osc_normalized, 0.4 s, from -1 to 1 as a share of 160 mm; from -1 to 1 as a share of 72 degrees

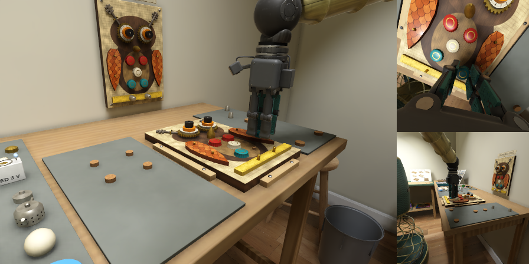R 551 -236 849, 0 -1 -100, 24 -97 1, 25. Camera 288 202 1008, 69 -64 -34, -67 -74 3

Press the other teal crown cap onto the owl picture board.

[-0.007, 0.118, -0.041, 0.000, 0.000, 0.000, 0.75]
